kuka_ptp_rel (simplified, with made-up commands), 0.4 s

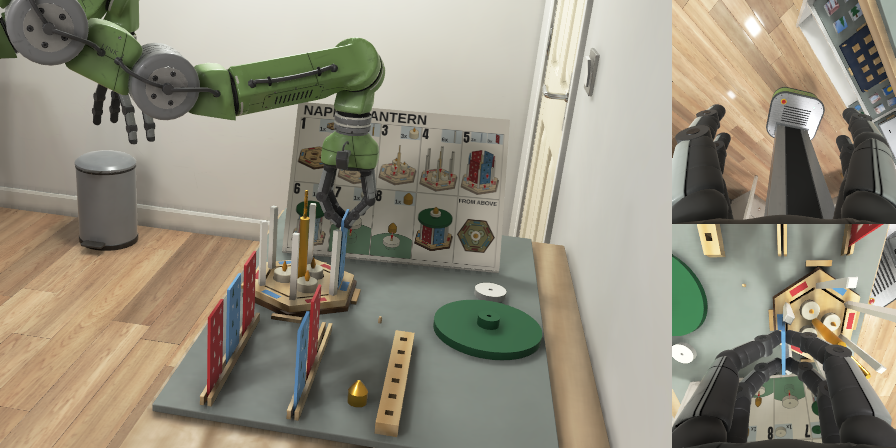R joints 8 22 28 50 136 124 -12, 596 -267 163, 0 0 -100, -78 62 0, 0, tips 18 -7 146, 18 7 145, -18 6 146, -18 -8 146. L joints -6 -52 75 88 122 145 -131, 346 171 222, 0 0 -100, 20 -98 0, 126, tips 18 74 147, 18 -74 147, -18 -74 147, -18 74 147. Torso joints 832. Base. Camera -70 -1344 657, 48 79 -37, 87 -49 7

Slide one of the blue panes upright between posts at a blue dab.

R: PTP_REL {A1 -0.19, A2 -1.05, A3 -0.10, A4 0.86, A5 0.48, A6 -0.61, A7 0.22}
R: SET_index({index_x 1.0, index_y -0.1, index_z 0.8})
R: SET_middle({middle_x 1.0, middle_y 0.0, middle_z 0.4})
R: SET_ring({ring_x 1.0, ring_y 0.2, ring_z -0.1})
